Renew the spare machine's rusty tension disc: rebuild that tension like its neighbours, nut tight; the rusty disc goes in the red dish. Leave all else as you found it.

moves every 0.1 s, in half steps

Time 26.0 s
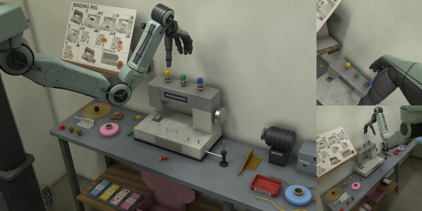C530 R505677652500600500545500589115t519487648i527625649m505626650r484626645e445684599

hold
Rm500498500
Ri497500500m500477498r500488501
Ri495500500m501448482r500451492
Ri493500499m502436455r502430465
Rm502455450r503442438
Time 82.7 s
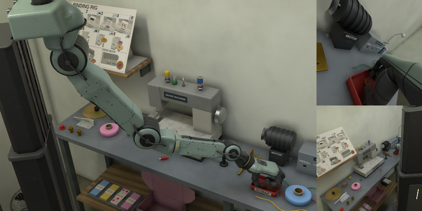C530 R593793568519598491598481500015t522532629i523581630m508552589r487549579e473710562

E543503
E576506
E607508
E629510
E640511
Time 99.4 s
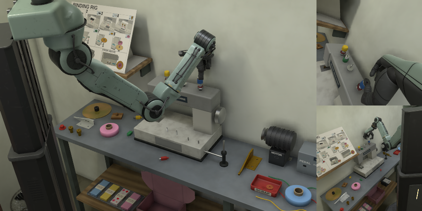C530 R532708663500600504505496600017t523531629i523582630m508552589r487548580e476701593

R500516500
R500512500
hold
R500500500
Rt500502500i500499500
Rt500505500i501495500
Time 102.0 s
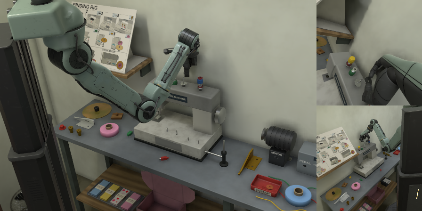C530 R515709674501600504505496600011t522535629i524576631m508554576r487551568e467705597

R482528512501500502500
R495514503
hold
hold
hold
R502504499
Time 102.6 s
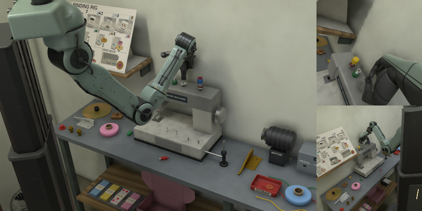C530 R513713675500600504505496600011t522535629i524576631m508554576r487551568e464707596

R502506499
R502508499
R500510500
hold
R500502500
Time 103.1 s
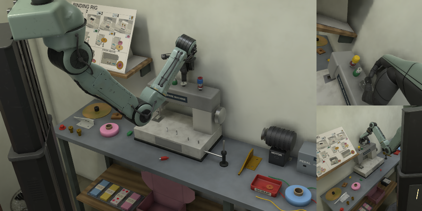C530 R513715675500600504505496600011t522535629i524575631m508554576r487551568e463708596

hold
hold
R500514500
R500530500
R500534500
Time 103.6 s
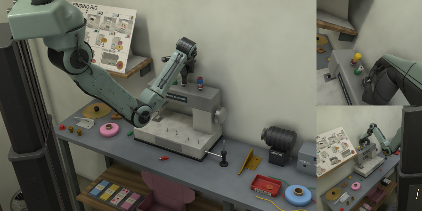C530 R513719675500600504505496600011t522535629i524575631m508554576r487551568e462709595

R499528498t501506498i500494497r500501500
R499516498t500502499i500498499r500501500
Rt500499500i500501500r500499500
R500500500r500499500
Rt500498500i500501500
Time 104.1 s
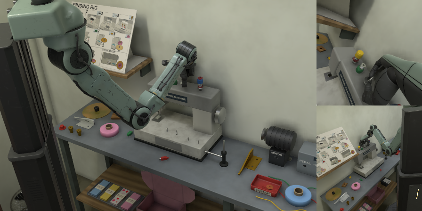C530 R513722675500600504505496600012t522534629i524576631m508554576r487551568e461710593

Rt500497500i500505500m500499504r500499504
R500500500t500496500i499506500m500500507r500499506
Rt500498500m500500507r500498509
Ri499501500m500500507r500499507
Rm500499506r500499505
